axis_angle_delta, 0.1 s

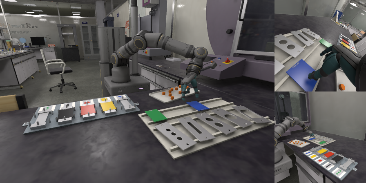R 588 181 862, 34 2 -94, 7 -100 0, 47, tips 13 -1 104, 13 80 105, 6 36 62. Base. Camera 1055 -261 1112, -87 34 -35, 37 93 -1

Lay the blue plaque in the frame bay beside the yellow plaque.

position: 1.2 3.3 -1.0; rotation: 0.40 -0.68 0.61 0.4; thumb: 0.0 -0.1 0.0; index: 0.0 0.0 0.0; middle: 0.0 0.0 -0.1
base: 0.0 0.0 0.0
